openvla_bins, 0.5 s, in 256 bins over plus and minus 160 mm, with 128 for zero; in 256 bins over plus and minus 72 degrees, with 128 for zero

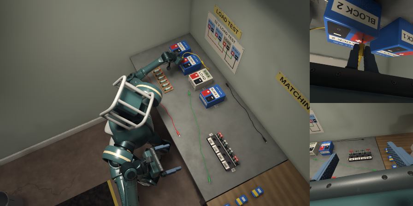R 79 247 1010, 91 -18 37, 39 69 -61, 110. L 210 -345 1736, 61 -10 78, -64 -65 42, 13. Base. Camera 1471, -9 -49 -87

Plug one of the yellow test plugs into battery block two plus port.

128 128 128 128 128 128 255 129 131 133 128 128 128 0 128 128 128
